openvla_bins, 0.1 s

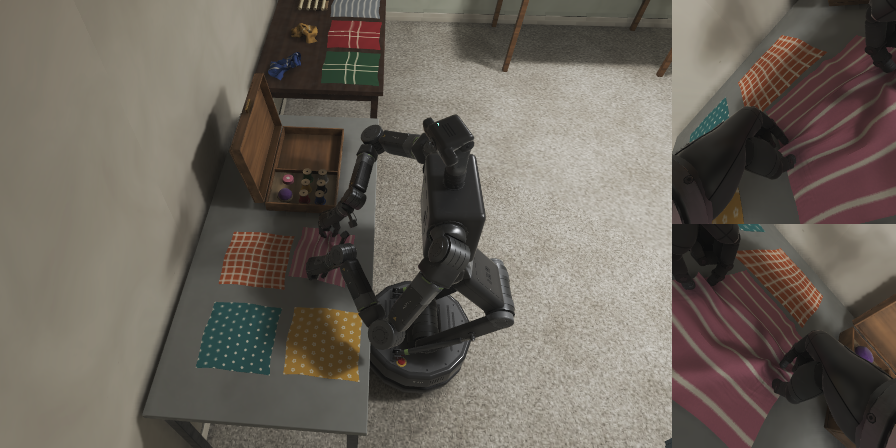R -28 46 1906, 2 62 78, -99 9 -5, 9, tips 15 29 124, 16 64 125, 6 44 74, -10 40 66, -21 39 60. L -67 195 1789, 2 62 78, 97 17 -17, 9, tips 15 -30 124, 15 -64 125, 6 -43 74, -10 -40 66, -21 -39 60. Base. Camera 2336, -2 -62 -78

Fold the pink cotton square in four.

128 128 128 128 128 128 25 128 128 128 128 128 128 128 128 128 128 128 128 128 128 128 128 128 128 128 128 128 24 128 128 128 128 128 128 128 128 128 128 128 128 128 128 128 128 128 128
